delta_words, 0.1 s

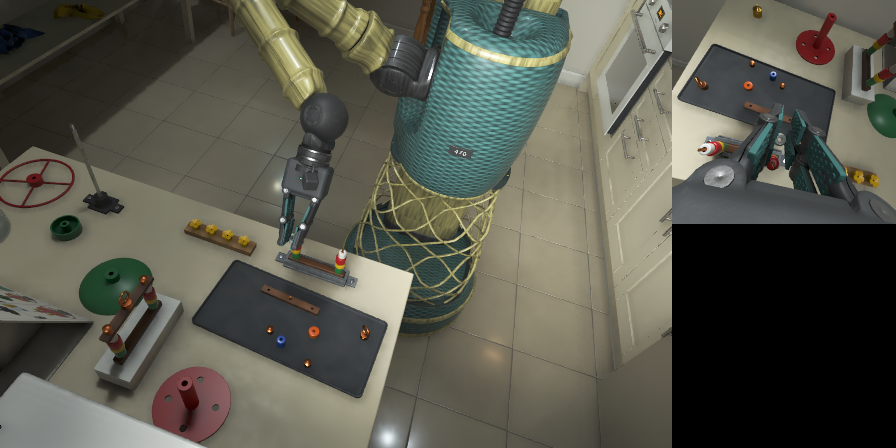R -9 669 545, -18 82 -54, -95 0 32, 14. Base. Camera 818, 8 75 66, 99 -11 0

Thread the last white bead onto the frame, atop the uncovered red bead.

R right 3 up 2 away 4 tipaway 0 close 14 B500500500
